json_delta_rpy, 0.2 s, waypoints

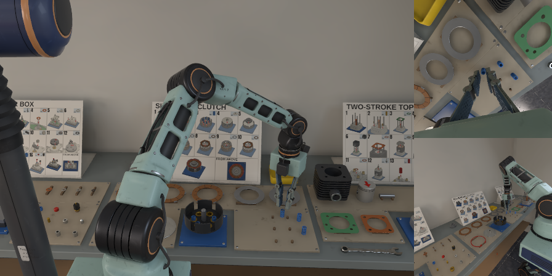R 476 -364 59, 1 0 -100, -49 -87 -1, 18. Base. Camera -544 -196 824, 88 7 -47, 7 -100 -2

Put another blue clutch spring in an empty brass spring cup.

{"arm": {"position": {"x": 0.6, "y": -0.8, "z": -10.0}, "grip": 0.17}}
